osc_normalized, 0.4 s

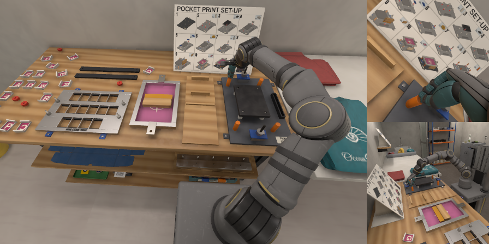R 631 -29 70, 0 0 -100, 100 -6 0, 0, tips 11 37 104, 19 42 105, 3 42 105. Base. Head 3 54. Camera 13 162 542, 58 3 -81, 5 -100 0

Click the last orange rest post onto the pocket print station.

[-0.002, 0.000, -0.057, 0.000, 0.000, 0.000, 1.00, 0.007, 0.053, -0.025, -0.010, -0.034, -0.014, -0.002, -0.023, -0.015, 0.000, 0.000, 0.000, 0.000, 0.000]
